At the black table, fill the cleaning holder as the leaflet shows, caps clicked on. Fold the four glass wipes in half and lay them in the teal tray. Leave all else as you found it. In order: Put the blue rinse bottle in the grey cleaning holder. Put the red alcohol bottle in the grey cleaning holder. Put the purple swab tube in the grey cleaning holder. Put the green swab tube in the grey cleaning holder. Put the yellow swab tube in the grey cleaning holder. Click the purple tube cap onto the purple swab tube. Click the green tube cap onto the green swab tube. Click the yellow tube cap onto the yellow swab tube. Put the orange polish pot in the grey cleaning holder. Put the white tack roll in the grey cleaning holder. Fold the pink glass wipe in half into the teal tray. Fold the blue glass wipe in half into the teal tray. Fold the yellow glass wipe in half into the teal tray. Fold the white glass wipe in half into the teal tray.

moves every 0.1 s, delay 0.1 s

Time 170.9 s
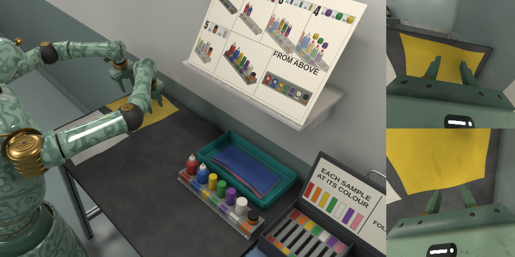C541 R461726539510599509574487566046e449673463 L425727578509599508573488567046e348674567

R498521498494502507500 L500521502495502507500
R498520499496501505500 L500519501496502505500
R499518499498501503500 L500517500
R499512499499501501500 L500512500500500501500
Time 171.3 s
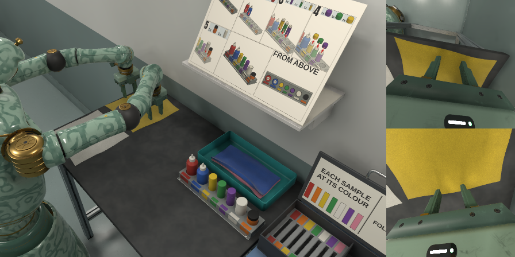C541 R461736538501600501576499565046e445677467 L425736579500600499576500565046e354679562

R499506499 L499507500
R500502500 L499502500500500500500
R500502500
hold
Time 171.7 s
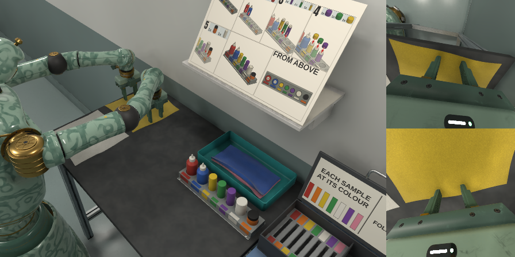C541 R460738538500600500577499564046e445678468 L425738578500600499576501565046e355680561

hold
R500502500500500500494 L500502500500500500494
hold
hold
hold
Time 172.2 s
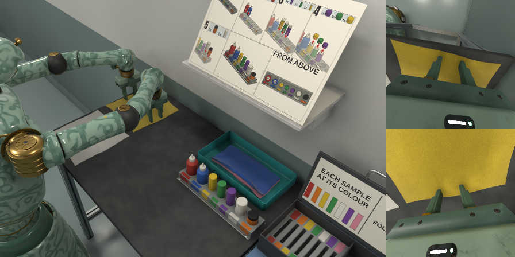C541 R461738538501600500577499564041e445678468 L425738578499600499576501565041e355680561

R499502499500500500494 L500502500500500500494
hold
R500502500
hold
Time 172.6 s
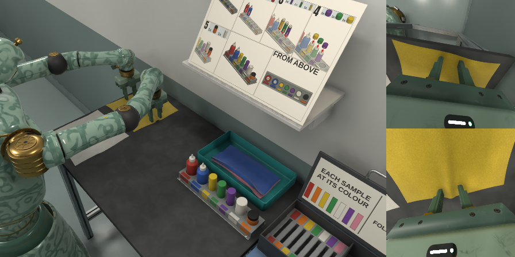C541 R460738538501600501576499564035e445678467 L425738578499600499576501565035e355680561

R500502500499500500495 L500502501500500500495
hold
hold
hold
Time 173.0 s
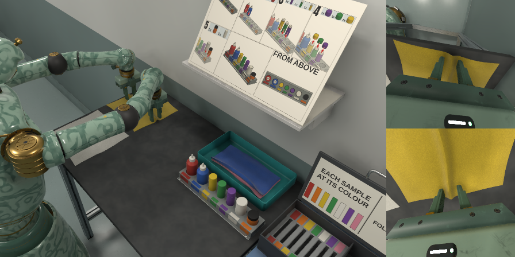C541 R460738538501600500577500564030e445678468 L425738578499600499576501565031e355680561

R500502499500500501494 L499502500500500499494
hold
R499502499500500500500
hold
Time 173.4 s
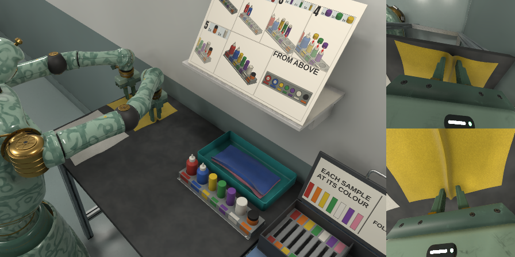C541 R460738538500600500577500564025e445678468 L425738578500600499576501565025e354680562

R500502500500500500495 L500502500501500501495
hold
L500502501
hold
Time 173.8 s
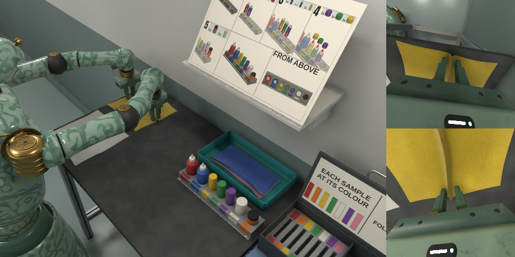C541 R460738538501600500576499564020e445678468 L425738578499600500576501564020e355680561

R500502499500500500494 L500502501500499499494
hold
L500502500500500500500
hold
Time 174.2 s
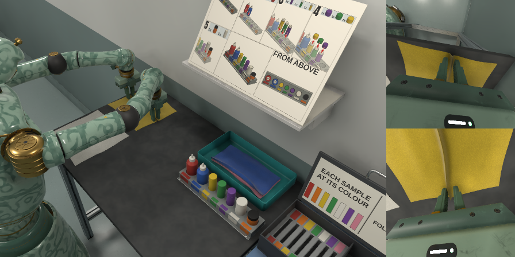C541 R460738538501600500576499564015e445678467 L425738578500600499576500565015e355680562

R500502500499500500495 L500502501500500500495
hold
hold
hold
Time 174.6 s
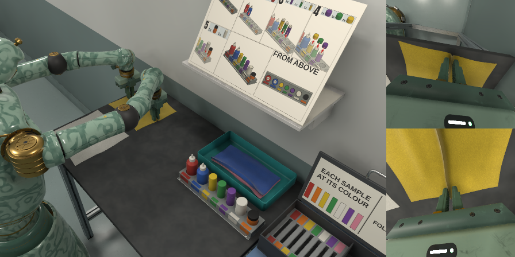C541 R460738538501600500577500564009e445678468 L425738578500600499576501565010e355680561

R500502499500500501497 L500502500500500500497
hold
R500502500500500500504
hold
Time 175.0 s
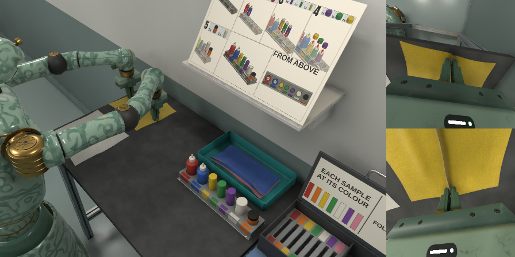C541 R460738538500600500576500564004e445678468 L425738578500600499576501565005e355680561

R500502500500500500495 L499502500500500500495
hold
hold
hold
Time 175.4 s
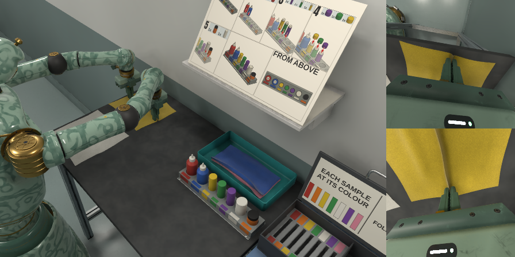C541 R460738538500600500577500564002e445678468 L425738578500600499576501565002e355680561

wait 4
R500499500 L499500500501500500500
R500495500501500499500 L499496500501500499500
R500488500502500498500 L499489500501500498500
R500482499502500497500 L499481500502500497500
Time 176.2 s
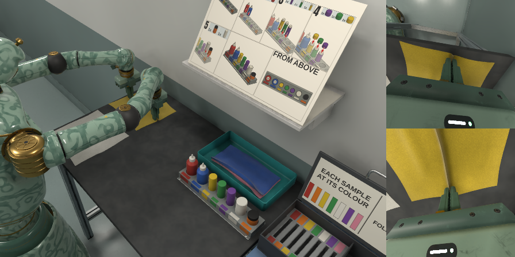C541 R461737538501600501576499564002e445677467 L425738579501600500576499565002e354680562

R499478498503500495500 L499477500503500496500
R499476499505500494500 L499476499504500495500
R500477499505500494500 L499477499505500494500
R500478500506500493500 L499478499506500493500e485487512
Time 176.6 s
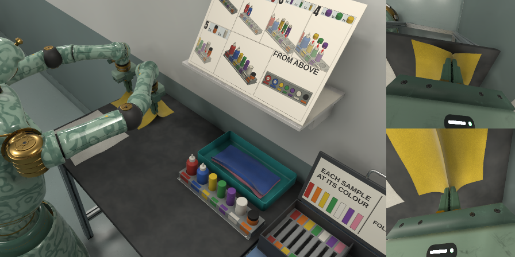C541 R460726538510599508576488564002e449671462 L425726579509599507576489564002e348674568

R500479500506500492500 L500479500506500492500e486487511
R500479499506500493500 L500480500506500493500
R500480499506500493500 L500480500506500493500
R500480500506500493500 L500479500506500493500
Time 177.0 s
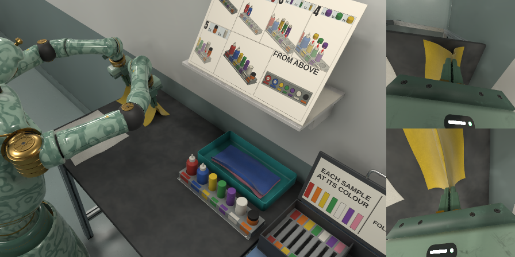C541 R461717538521596518574473562002e452667456 L425717579520597517574474563002e342669572

R500480500505500493500 L499479500506500493500
R501480501505500492500e502495494 L500481500506500493500
R503482502506500492500 L502482501506499492500
R504483503506499493500 L503483502506499492500
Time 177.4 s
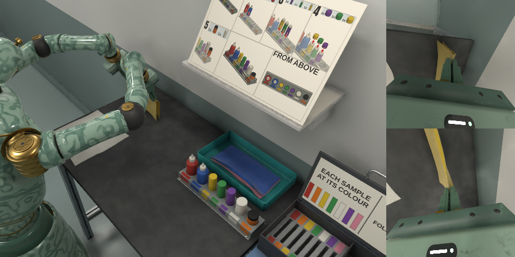C541 R461708539531591526570459559002e453664453 L426709579530592526569460560002e337666574

R505484504506499493500 L503484503506499493500
R505485505506499493500 L503484504506499493500
R506485505507498493500 L504485504506499493500
R507486506507498492500 L504486504506499493500
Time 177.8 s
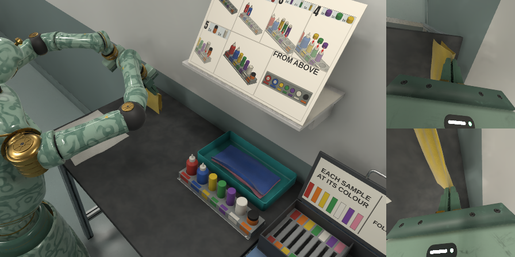C541 R464701541539585535563447556002e454663451 L427702581539585535564448557002e335664575

R507486506506499492500 L504486504507498493500
R507486506506499493500 L504486504507498493500
R506487505505498494500 L504487504505499493500
R505489504505499495500 L504488503504499494500
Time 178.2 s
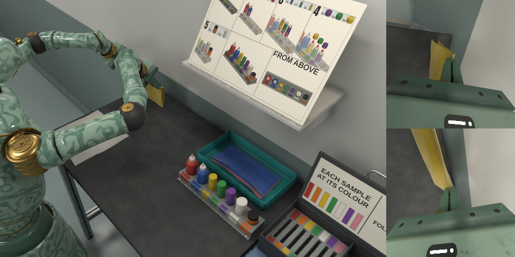C541 R466696544546578543557437553002e454662450 L429697583546578542557438553002e334663576

R503492503504499496500 L502492502504499496500
R502495502502499497500 L501495501
L500497500501500499500
hold
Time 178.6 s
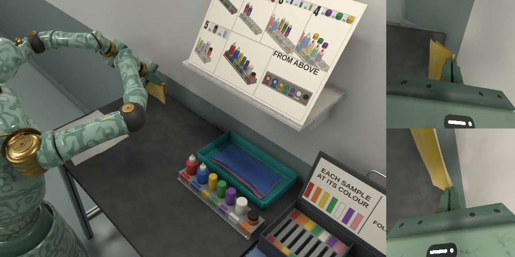C541 R468693545549573547553432551002e455662449 L430694584549574546553433551002e333663576

hold
hold
hold
L499500500
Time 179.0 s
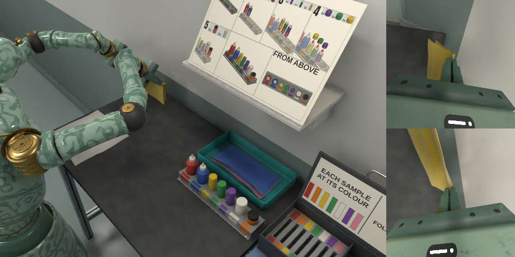C541 R468693545549573547553432551002e455662449 L430694584549574546553433551002e333663576

hold
hold
hold
hold
